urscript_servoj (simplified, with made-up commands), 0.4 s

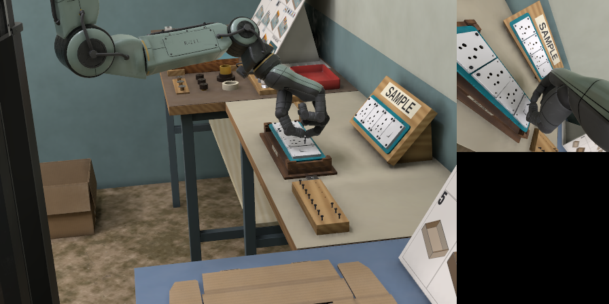R joints -32 -2 95 -36 -65 17, 527 141 63, 10 -43 -90, 97 23 0, 0, tips 22 47 129, 25 66 131, 8 53 86, -14 49 76. Torso joints 794. Base. Camera 528 -1388 619, -10 93 -36, 99 9 -4
servoj([-0.5617, -0.0392, 1.6544, -0.6216, -1.1316, 0.3018])
rq_move(255)
set_thumb([0.022, 0.047, 0.129])
set_index([0.025, 0.066, 0.131])
set_middle([0.008, 0.053, 0.086])
set_ring([-0.014, 0.049, 0.076])
set_torso([0.794])
set_base([0.000, 0.000, 0.0000])

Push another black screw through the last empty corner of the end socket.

servoj([-0.7898, 0.0842, 1.5181, -0.6963, -1.2615, 0.5041])
set_thumb([0.023, 0.049, 0.128])
set_index([0.026, 0.064, 0.130])
set_base([0.000, 0.000, 0.0002])
